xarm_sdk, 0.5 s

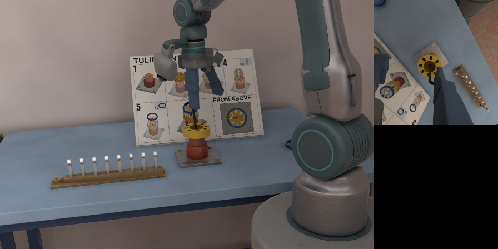R 407 212 171, 0 0 -100, -60 80 0, 90. Camera -712 408 491, 94 -14 -32, -16 -99 -4
arm.set_servo_cartesian([406.9, 212.4, 170.6, 179.8, -0.2, -142.9])
arm.set_gripper_position(846)

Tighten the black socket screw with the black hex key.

arm.set_servo_cartesian([448.6, 232.3, 170.4, 179.4, -0.1, -139.6])
